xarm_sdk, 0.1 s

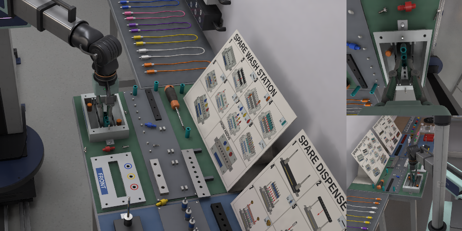R 548 412 55, 0 0 -100, 1 -100 0, 13. Base. Camera 1760 216 1137, -71 25 -66, 25 96 9
arm.set_servo_cartesian([548.0, 412.1, 54.7, 179.9, 0.1, 0.7])
arm.set_gripper_position(114)
base.move(0.0, 0.0, 0.0)

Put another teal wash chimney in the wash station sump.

arm.set_servo_cartesian([549.0, 412.5, 51.8, 179.9, 0.1, 0.7])
arm.set_gripper_position(76)
base.move(0.1, 0.0, 0.0)
